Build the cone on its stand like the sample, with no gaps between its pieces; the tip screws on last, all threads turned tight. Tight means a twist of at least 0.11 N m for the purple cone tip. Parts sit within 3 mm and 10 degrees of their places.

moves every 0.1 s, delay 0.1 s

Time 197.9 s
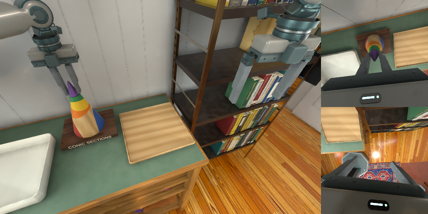C543 R571571335501600500599499513128e645527294 L416589367500600500598500519032e368528291

L501502498500568500500e513514517
L501502498500568500500
L501502498500567500500
L501502498500567500500e513511516
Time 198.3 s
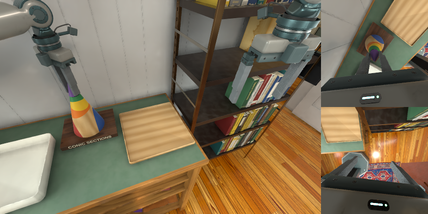C543 R571571335501600500599499513128e645527294 L416589367500600500583500444032e368530291

L501502498500567500500
L501502498500568500500
L501502498500568500500
L501502498500567500500e513513516
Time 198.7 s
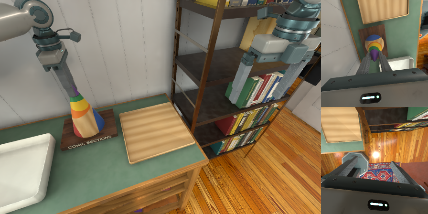C543 R571571335501600500599499513128e645527294 L416589367500600500520500402032e368532292

L501502498500567500500
L501502498500567500500
L501502497500568500500e512512514
L501502497500568499500
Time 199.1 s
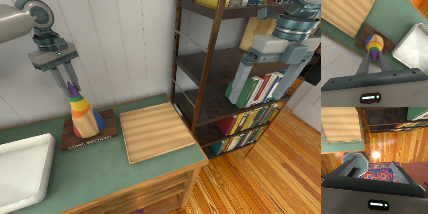C543 R571571335501600500599499513128e645527294 L416590367500600500445500416032e368534293

L501502497500567499500
L501502497500567499500e513510515
L501502497500567499500
L501502497500568500500
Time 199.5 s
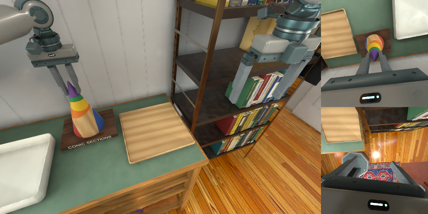C543 R571571335501600500599499513128e645527293 L416589367500600500402500479032e368536293

L501502498500556500500
L501502498500535500500
hold
hold
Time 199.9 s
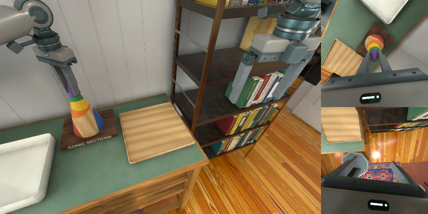C543 R571571335501600500599499513128e645527294 L416589367500600501410500543032e368537293

hold
hold
L500501497
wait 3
L500501498500499500513
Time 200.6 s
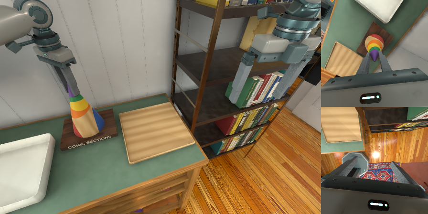C543 R571571335501600500599499513128e645527293 L415589367500600501412500547032e367537293

L501502498499495500500
L501501498499477500500
L501501498500457499500
L501501498500442500500e514502514
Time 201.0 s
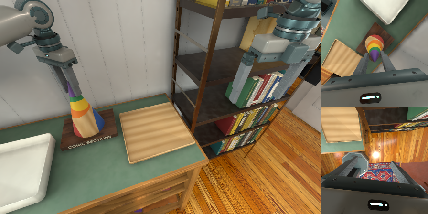C543 R571571335501600500599499513128e645527294 L416590367500600500406500534045e368537293

L500500498500436500500
L500500499500434500500
L500500499500433500500e513501512
L500500499500433500500
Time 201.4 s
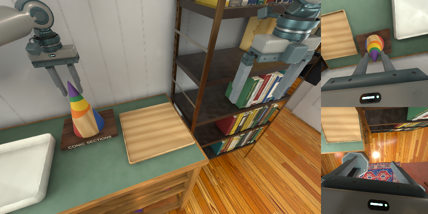C543 R571571335501600500599499513128e645527294 L416590367500600500408500462045e368537293

L500500498500433500500
L501500498500434500500e514500513
L501501498500434500500
L501500498500434500500
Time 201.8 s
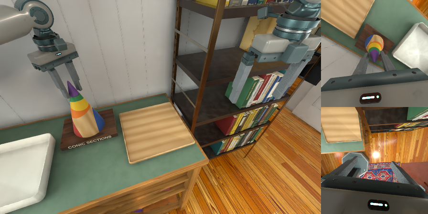C543 R571571335501600500599499513128e645527294 L416590367500600500461500408045e368535293

L500500498500433500500e514501514
L500500498500433500500
L500500498500433500500e514499513
L500500499500434500500
